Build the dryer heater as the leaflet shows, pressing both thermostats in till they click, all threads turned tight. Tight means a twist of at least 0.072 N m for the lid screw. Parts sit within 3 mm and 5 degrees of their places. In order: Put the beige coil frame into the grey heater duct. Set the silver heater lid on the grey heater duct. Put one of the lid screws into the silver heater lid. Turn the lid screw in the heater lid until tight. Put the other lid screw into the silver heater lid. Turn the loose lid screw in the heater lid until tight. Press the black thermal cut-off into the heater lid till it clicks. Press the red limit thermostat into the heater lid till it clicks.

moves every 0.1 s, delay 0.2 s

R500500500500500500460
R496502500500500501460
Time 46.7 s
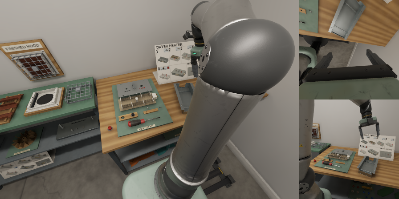C548 R567583373534594496573476564110e531523287

R489506500501501502460
R478511500503503504472
R466517500504504506500
R457522500505505508500
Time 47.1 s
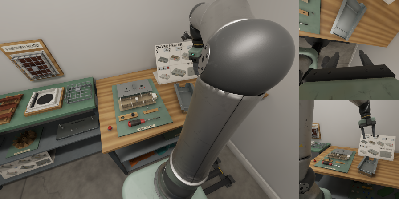C548 R562586373531595498575477562045e530522286

R451525500505506509500
R448526500506506510500
R447526501507506510500
R447527501507507510500
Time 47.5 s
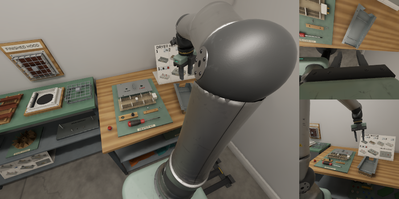C548 R544595373520598502581482555045e528522283

R445528501507507510500
R447528501508506509500
R448528501508506509500
R450528502508506509500
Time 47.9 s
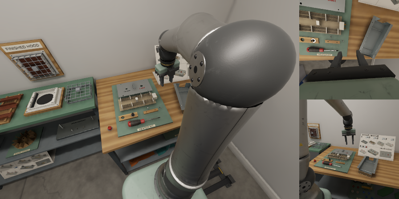C548 R520607374507599512589489545045e525522281

R451529503508506508500
R453530504508506508500
R454532506508506508500
R462530506507505506500
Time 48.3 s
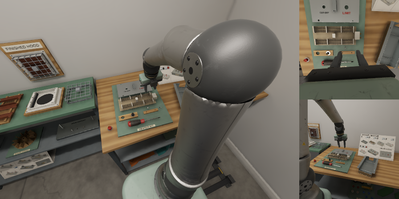C548 R498620375496597524594495535045e524522283

R472527506506503504500
R484520505504502503500
R493511503
R498505502
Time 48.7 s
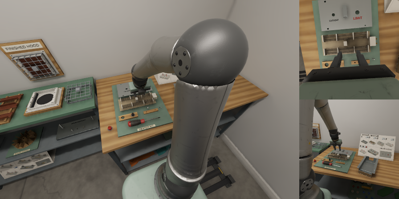C548 R483632378491594533596499529045e521524291

R500502502
R501501501
hold
R500500500
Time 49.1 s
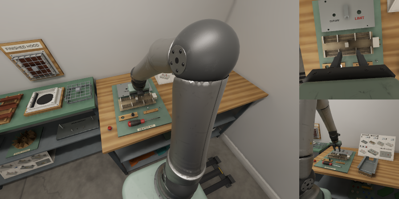C548 R482634378490594534596500528045e521524294

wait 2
R500501500
R498504502
R496508504
R494517508
R492525511
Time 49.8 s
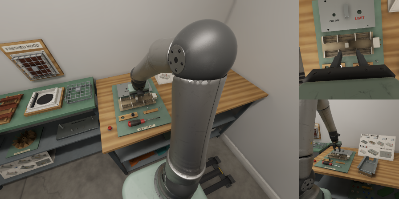C548 R482636379490594534596500528045e520525296

R492528512501499500500
R493527511
R495522508
R497516506
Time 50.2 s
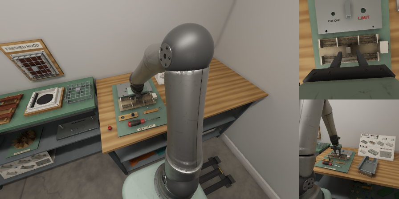C548 R478648384490593535596500529045e516530308

R499509503
R500504502
hold
R500501500
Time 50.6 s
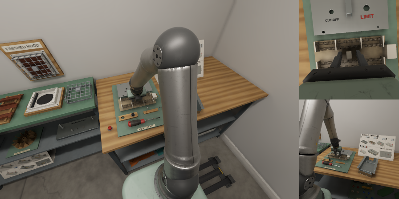C548 R478652386490593535596500529045e514532311

R500501500500500500463
hold
hold
hold
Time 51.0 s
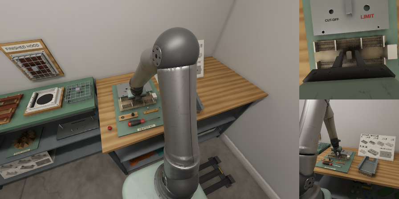C548 R478653386490593535596500529015e514532312

hold
hold
hold
hold
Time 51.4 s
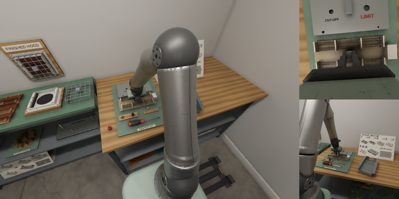C548 R478653386490593535596500529015e514532312

hold
R500497500
R501493500
R504485500500498500500
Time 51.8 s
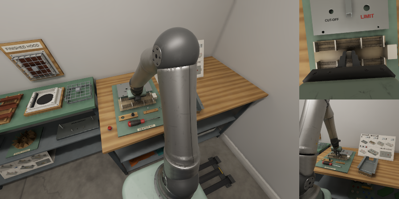C548 R478653386490593535596500529015e514532312

R510480501500495500500
R522475503500489500500
R533475504500484500500
R541479505500481500500
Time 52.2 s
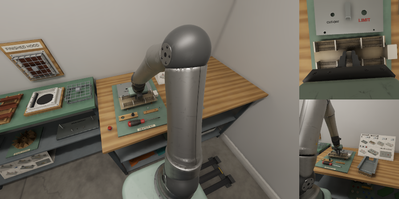C548 R481646386488593534594500534015e518530309

R544484506500480500500e533498491
R549486506500478500500e532500493
R553487506501476500500e536504496
R556489506501475500500
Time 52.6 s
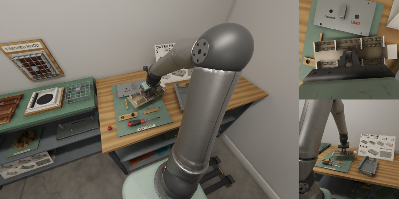C548 R502637389477593527577501564015e538528303

R557491507500475500500
R557493506500476500500
R556495506501476500500
R555496505501476500500
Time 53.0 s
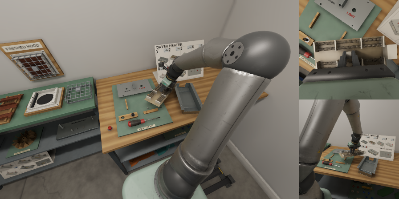C548 R526633391468593517548501588015e555533304

R556498506500476499500
R555502506500477499500
R551506505500478500500
R540510503501482500500
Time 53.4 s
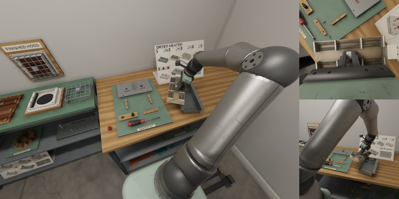C548 R547632393464593506518501598015e567539306

R527513502501488500500
R514512501500494500500
R505511501500498500500
R501508501
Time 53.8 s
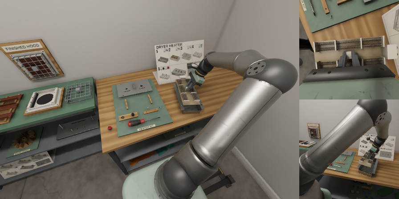C548 R563637394463593497494500600015e578549311

R500505500
R500502500
hold
hold
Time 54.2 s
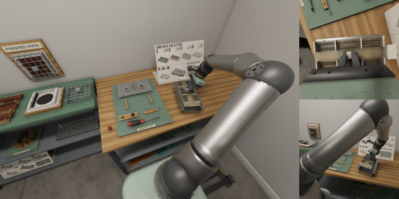C548 R564640395463593497493500600015e579551313

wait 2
R501499500
R503499500
R504500499
R504500499501501500500
R504500500
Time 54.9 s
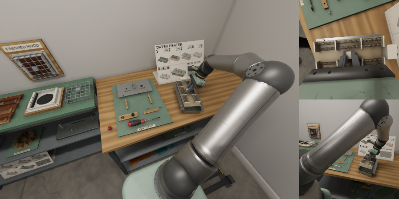C548 R564640395463593497493500600015e579551313

R504500500
hold
hold
hold
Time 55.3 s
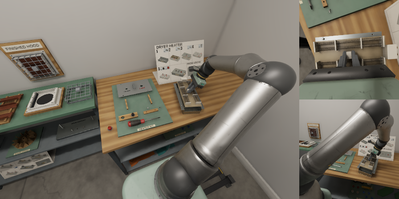C548 R566641394463593498494500600015e580551312

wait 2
R500500500
R500502500
R500505499
R500508499
R500510500
R500512500
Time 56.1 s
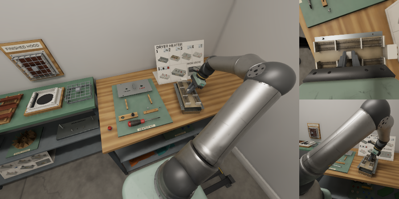C548 R566642394463593498494500600015e580552313

R500514500
R500515500500499500500
R500515500
R500515500500500500500
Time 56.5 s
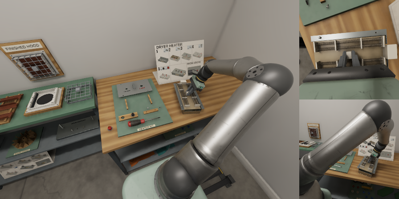C548 R566648394463593498494500600015e582555315

R500512500
R500508500
R500504500
R500502500
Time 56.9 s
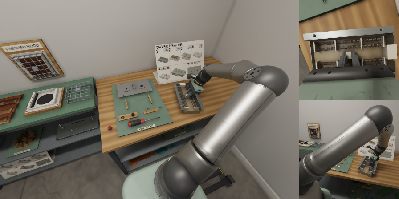C548 R566655394463593498494500600015e583557316

hold
hold
hold
R500500500500500500521
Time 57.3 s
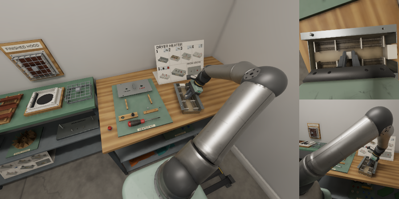C548 R566656394463593498494500600015e583557316

hold
hold
hold
hold
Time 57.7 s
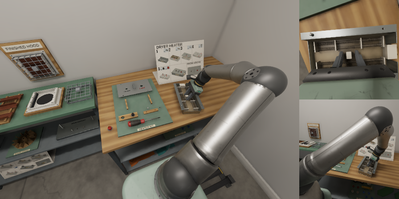C548 R566656394463593498494500600036e583557316

hold
R501496500
R503492500
R506485500
R508479501
R507474502500501500500e499494492
R503472502500503500509
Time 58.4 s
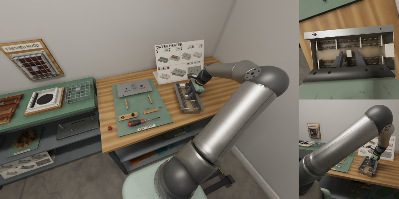C548 R568651394463593498494500600036e582555315

R490474504500507500500
R475477506500512500500
R459482508499516501500
R449485510500520501500
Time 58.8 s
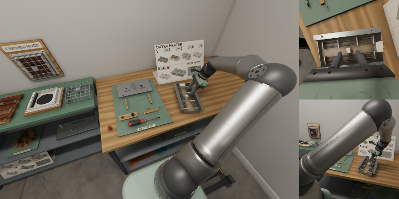C548 R567640396464593500499500600045e580552312

R444490511500521500500
R443492510500522500500
R444495511500522501500
R444496510500521501500
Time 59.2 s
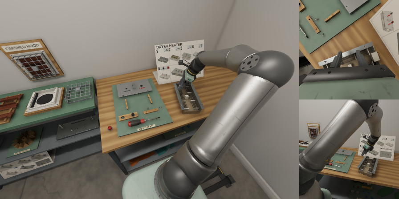C548 R547634400464593510527500596045e569543311

R444497510500521500500
R443498510501521500500
R443499510501521500500
R443501510500522500500
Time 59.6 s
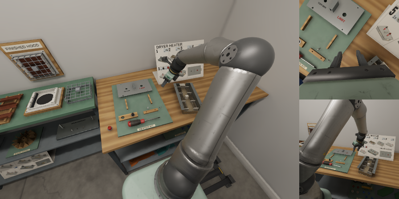C548 R519632405470593522560500580045e549535313

R443502512500522500500
R444503512500522501500
R446506512501521501500
R450509512501520500500
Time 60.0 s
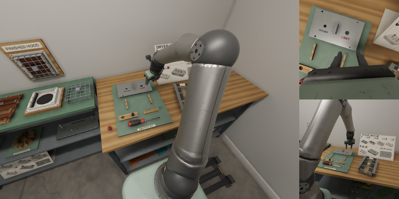C548 R494632410479593531583500556045e530534317

R459512511500516500500
R470513509500511500500
R484511506500506500500
R494507504
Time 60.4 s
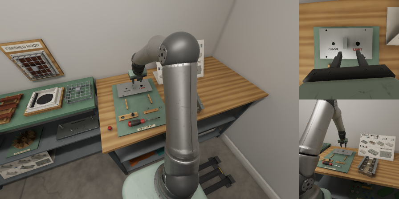C548 R476636414487592536594500534045e517537322

R499503502501501500500
R499502501
hold
hold
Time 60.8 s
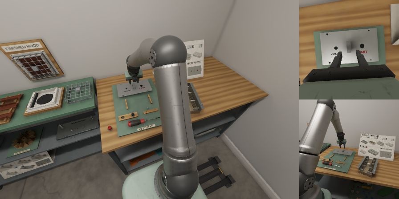C548 R471639416489592537596500529045e512540324

hold
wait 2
R500503501
R500508503
R499515506
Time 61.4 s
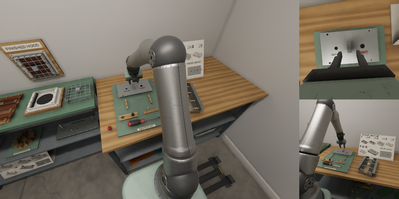C548 R471640417489592537596500529045e512540324

R498519508
R497522509
R497521509500500501500
R498517507
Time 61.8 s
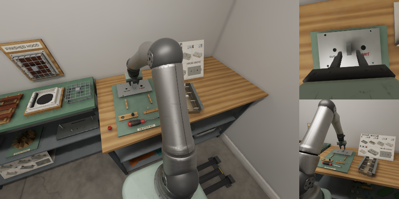C548 R471647419489592537596500529045e510545330

R499512505
R499506503
R499503501
R500501500
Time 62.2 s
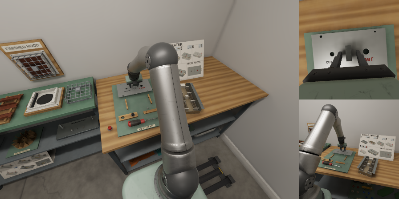C548 R470653422488592537596501529045e509548333

hold
R500500500500500500465
R500500500
hold
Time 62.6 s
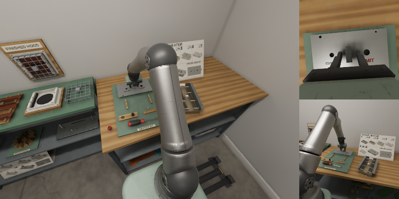C548 R470654422488592537596501529042e509548333

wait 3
R500498500
R501494500
R503487498500499500500
R505480494500497500500
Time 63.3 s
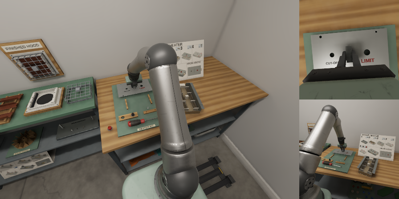C548 R470654422488592537596501529018e509548333

R514476487500493500500
R523475482500488500500
R533478478500485500500
R538482476500483500500e546484481
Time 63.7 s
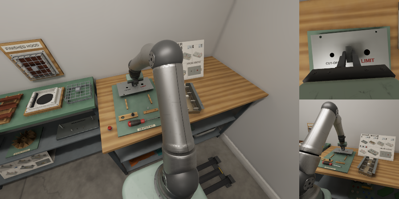C548 R474646418486592536593500536018e517542327

R544484477500481500500e550487480
R548485479500481501500e547490479
R550487480500480501500e544494480
R551488481500480500500e542497480
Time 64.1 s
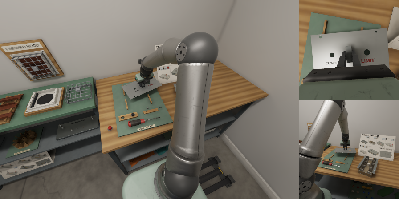C548 R489639409478592531582500557018e533537321

R552490483500481500500
R552491484500481500500
R554492485500480500500
R554493487500480501500
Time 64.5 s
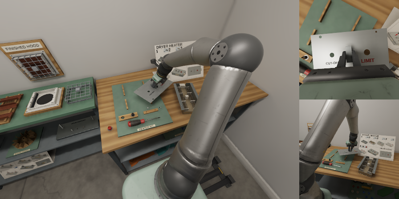C548 R511634401469592523561501579018e551535312

R555495489500480501500
R556497491500481500500
R555498493500481500500
R554500495500481500500
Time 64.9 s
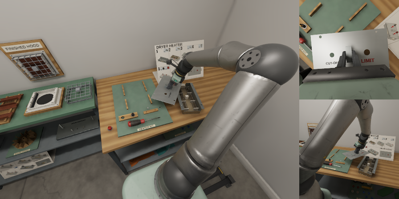C548 R534632395463592512534501594018e566539307

R550503499500483500500
R542506502500485500500
R530510504500489500500
R519511504500493500500
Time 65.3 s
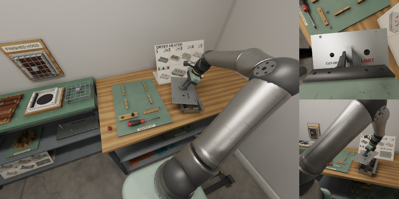C548 R560632393461592500503501600018e580549308

R508510502e509512505
R502509501e506507502
R500506500
R500503500
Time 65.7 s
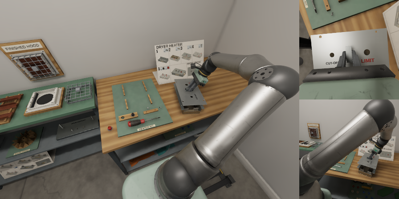C548 R567637394462592497494501600018e584554311

hold
R500499500
hold
hold
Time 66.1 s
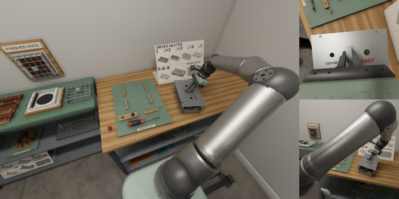C548 R567639394462592497494501600018e585555311

hold
R500500500
R500502500
R500505500
R500506500501499501500
R500507500
R501508500
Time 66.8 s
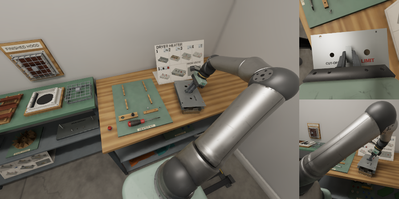C548 R567641394462592497494501600018e585556311

R500507500
R500506500
R500504500
R500503500
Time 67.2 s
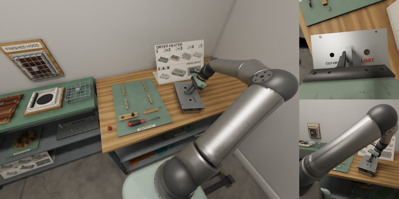C548 R567645394461592497493500600018e586557312

R500502500
hold
hold
R501499500
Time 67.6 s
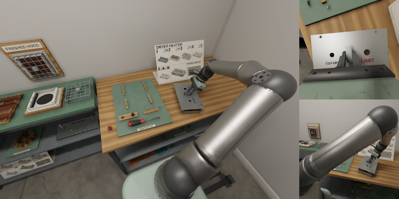C548 R567647394461592497493500600018e587558313

hold
hold
R500500500500500500518
hold
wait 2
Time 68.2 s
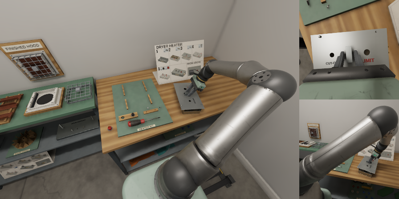C548 R567647394461592497494500600036e587558313

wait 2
R501497500
R502493499
R502487498500498499500
R498483496500495498486
R488482491501489495500
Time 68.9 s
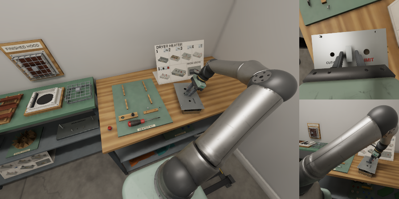C548 R567645394461592497493500600036e586557312

R477483486502483491500
R465487482504478489500
R457492479505474488500
R454496479506473487500
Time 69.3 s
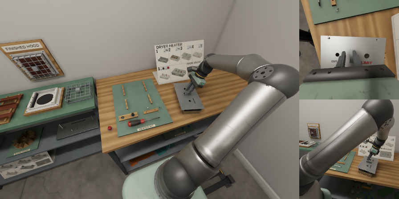C548 R560637390472596493474499596022e578547309

R452499480507472488500e470477491
R451501480508472489500e471479489
R449502481510471489500e469480488
R448504482511471491500
